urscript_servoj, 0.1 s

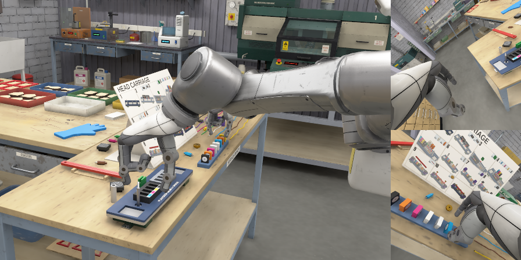R joints 59 71 -70 123 43 -63 71, 633 -263 71, 0 0 -100, 100 10 0, 26, tips 14 21 134, 16 80 135, 7 47 80, -11 44 71. L joints 74 128 -80 141 73 -49 57, 433 509 230, 0 0 -100, -97 -24 0, 37, tips 13 -14 134, 16 -88 136, 7 -47 80, -11 -43 71. Torso joints 689. Base. Camera 54 1060 551, 43 -85 -31, -88 -47 5
servoj([1.0220, 1.2432, -1.2229, 2.1449, 0.7556, -1.0913, 1.2440]) # right
rq_move(190) # right
set_thumb([0.014, 0.021, 0.134]) # right
set_index([0.016, 0.080, 0.135]) # right
set_middle([0.007, 0.047, 0.080]) # right
set_ring([-0.011, 0.044, 0.071]) # right
servoj([1.2832, 2.2347, -1.3884, 2.4631, 1.2765, -0.8551, 1.0027]) # left
rq_move(163) # left
set_thumb([0.013, -0.014, 0.134]) # left
set_index([0.016, -0.088, 0.136]) # left
set_middle([0.007, -0.047, 0.080]) # left
set_ring([-0.011, -0.043, 0.071]) # left
set_torso([0.689])
set_base([0.000, 0.000, 0.0000])

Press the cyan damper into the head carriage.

servoj([1.0050, 1.2455, -1.2259, 2.1375, 0.7394, -1.0783, 1.2426]) # right
rq_move(191) # right
set_thumb([0.013, 0.021, 0.134]) # right
set_index([0.016, 0.080, 0.136]) # right
set_middle([0.007, 0.047, 0.079]) # right
set_ring([-0.011, 0.043, 0.070]) # right
servoj([1.2825, 2.2344, -1.3890, 2.4637, 1.2742, -0.8550, 1.0040]) # left
set_thumb([0.013, -0.013, 0.134]) # left
set_index([0.016, -0.088, 0.135]) # left
set_base([0.000, 0.000, -0.0002])
